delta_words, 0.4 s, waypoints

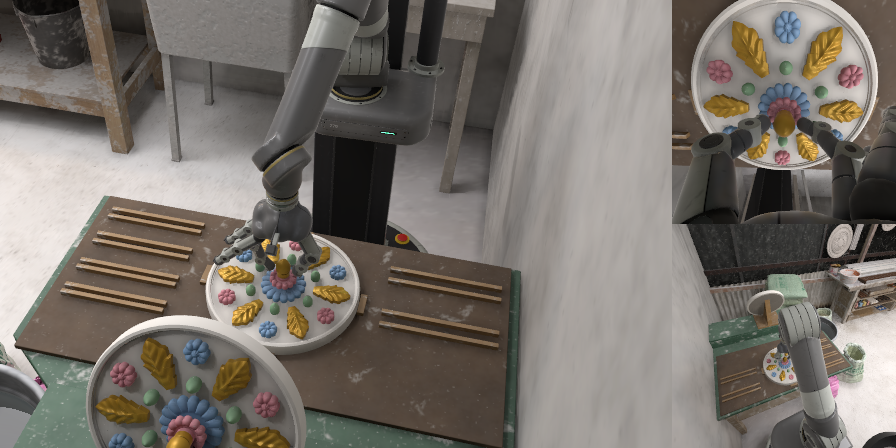R -59 1093 978, 0 100 0, -98 0 22, 35, tips 0 -31 176, 30 124 157, 0 28 178, -30 122 159. Camera 1959, 3 70 71, 100 -4 0

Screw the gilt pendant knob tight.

R left 1 ccw 50t500500500i500500500m500499500r500503497
